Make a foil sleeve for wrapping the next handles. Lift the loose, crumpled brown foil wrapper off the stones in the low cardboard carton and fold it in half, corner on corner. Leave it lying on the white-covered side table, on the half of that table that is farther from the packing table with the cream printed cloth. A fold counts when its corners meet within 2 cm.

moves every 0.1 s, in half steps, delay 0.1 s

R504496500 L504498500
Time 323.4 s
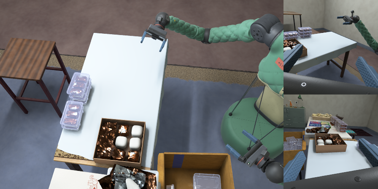C558 R501815533465507407411467531110e608892623 L594809385436507577577513563110e739866330

L504496500
R502488500e494490498 L502488500e494494502
R502474498e494476498 L502476500e492482502
R502458498e494462500 L504460500e494468502
R504448500e492454502 L504450500e492458500
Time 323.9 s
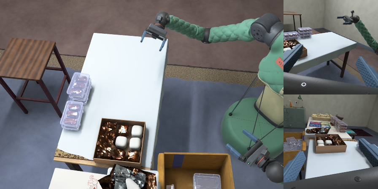C558 R501813533465507407411467531110e608890624 L594807385436507577577513563110e739864330

R504442500e490450501 L504444498e490454499
R504450500e494454500 L502452498e492460502
R502452500e494454500 L502452498e492458502
R502456500e496458498 L502458500e494462502
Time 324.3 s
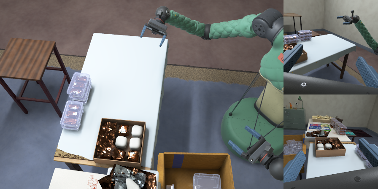C558 R501802533465507407411467531110e607881624 L594797385436507577577513563110e738855330

R504452498e494456498 L504454500e494460502
R504454498e496456498 L504456500e494462502
R504456500e496456500 L504456500e494462502
R502458500e498458498 L504460500e494462502
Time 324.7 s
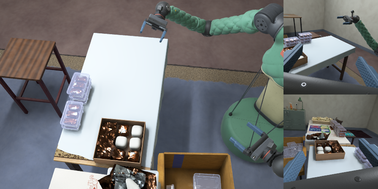C558 R501794533465507407411467531110e607872624 L594788385436507577577513563110e738846330

R502466500e502462496 L504468500e498466506
R504478500e502474494 L504480498e498478506
hold
hold
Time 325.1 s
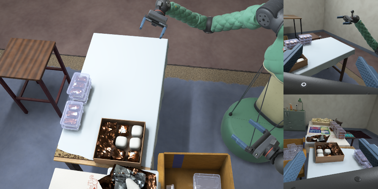C558 R501787533465507407411467531110e609865624 L594782385436507577577513563110e739839330

R502496498 L502496500
hold
hold
hold
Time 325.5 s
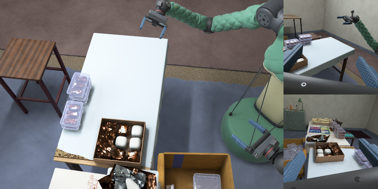C558 R501788533465507407411467531110e609865623 L594782385436507577577513563110e739839330

R502494496498500500500
R499490488494498502500e488500493
R493488482492498502500e485500491
R491486475488496501500e481500487
R488482469484496501500e479500483
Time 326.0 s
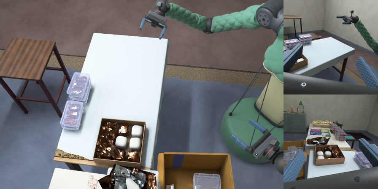C558 R500787531466504406411468532110e607865622 L594782385436507577577513563110e739839330

R486480463480496501500e475502478
R483474457478496499500e470502472
R479474453476496499500e468502468
R473470448472496498500e464502466
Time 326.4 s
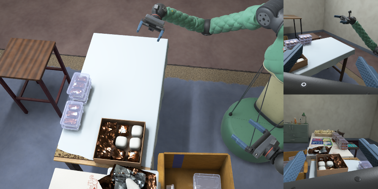C558 R497783524468491406410472533110e603866619 L594782385436507577577513563110e739839330

R469472444470498496500e462502464
R465472442468498494500e458502459
R462470440468500492500e457500455
R456472435467502490500e455498451
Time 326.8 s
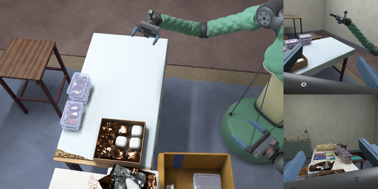C558 R490778512470473409408482535110e596866612 L594782385436507577577513563110e739839330

R450476431467504488500e453496449
R444482429467504484500e451494447
R442488426469506480500e449492445
R438494424471508478500e449488443
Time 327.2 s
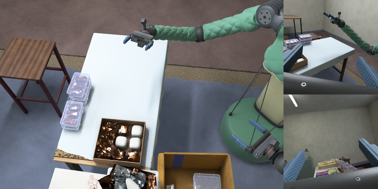C558 R479774498465455418408500539110e587865602 L594782385436507577577513563110e739839330

R435504420475512474500e447486441
R431512414478512471500e446482439
R433522410482514469500e446480439
R433534408486514467500
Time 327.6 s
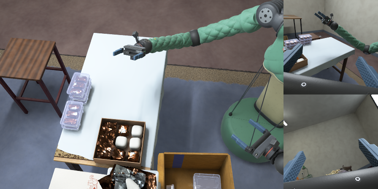C558 R465775481451448430413524543110e577862592 L594782385436507577577513563110e739839330

R436546404492516463500e446472439
R440554402498516462500e445464443
R446564403504518460500e445460443
R452574405508518460500e447460441
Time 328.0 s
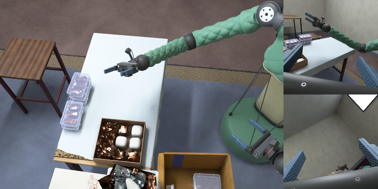C558 R451785461432459439427547550110e567857580 L594782385436507577577513563110e739839330

R459580409512518461500e449456441
R467584418516518461500e451454445
R475588424522516461500e453452445
R482590433526516464500e455452445
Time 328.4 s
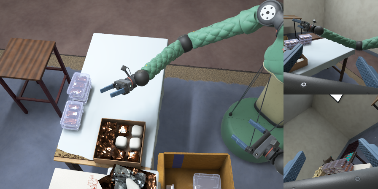C558 R441802442417484447449560562110e558849569 L594782385436507577577513563110e739839330

R487588443528516464500e457448445
R495588456530516466500e459448447
R500584468532516468500e463450450
R503578478534516470500e467450452
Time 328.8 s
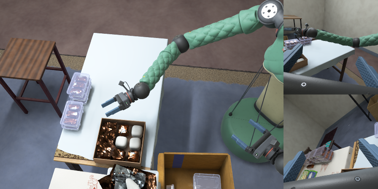C558 R438821430411515457472556578110e550839561 L594782385436507577577513563110e739839330

R505570488534514470500e469452450
R508560498532514472500e475456454
R510556507532514476500e477458457
R511546511529512478500e478460459
